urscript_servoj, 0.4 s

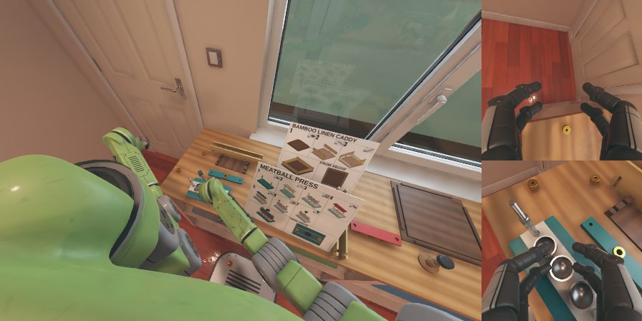R joints -62 11 31 46 158 62 -101, 395 342 841, 35 47 -81, 84 -54 4, 32, tips 18 -24 146, 18 24 147, -18 25 146, -18 -25 147. L joints 59 -7 58 60 153 91 -87, 381 691 981, 30 49 -82, 95 -10 28, 63, tips 18 40 147, 18 -40 146, -18 -40 146, -18 40 146. Torso joints 770. Base. Camera 100 31 1607, 55 21 -81, 37 -93 0
servoj([-1.0752, 0.1935, 0.5423, 0.8092, 2.7493, 1.0827, -1.7679]) # right
rq_move(190) # right
set_thumb([0.018, -0.024, 0.146]) # right
set_index([0.018, 0.024, 0.147]) # right
set_middle([-0.018, 0.025, 0.146]) # right
set_ring([-0.018, -0.025, 0.147]) # right
servoj([1.0243, -0.1181, 1.0140, 1.0487, 2.6708, 1.5935, -1.5262]) # left
rq_move(127) # left
set_thumb([0.018, 0.040, 0.147]) # left
set_index([0.018, -0.040, 0.146]) # left
set_middle([-0.018, -0.040, 0.146]) # left
set_ring([-0.018, 0.040, 0.146]) # left
set_torso([0.770])
set_base([0.000, 0.000, 0.0000])

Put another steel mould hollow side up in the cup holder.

servoj([-1.0740, 0.1939, 0.5373, 0.8061, 2.7517, 1.0749, -1.7659]) # right
rq_move(183) # right
set_thumb([0.018, -0.027, 0.146]) # right
set_index([0.018, 0.027, 0.147]) # right
set_middle([-0.018, -0.007, 0.132]) # right
set_ring([-0.018, 0.007, 0.131]) # right
servoj([1.0240, -0.1171, 1.0136, 1.0478, 2.6706, 1.5933, -1.5260]) # left
rq_move(131) # left
set_thumb([0.018, 0.037, 0.147]) # left
set_index([0.018, -0.037, 0.147]) # left
set_middle([-0.018, -0.038, 0.146]) # left
set_ring([-0.018, 0.038, 0.146]) # left
set_base([0.000, 0.000, 0.0001])
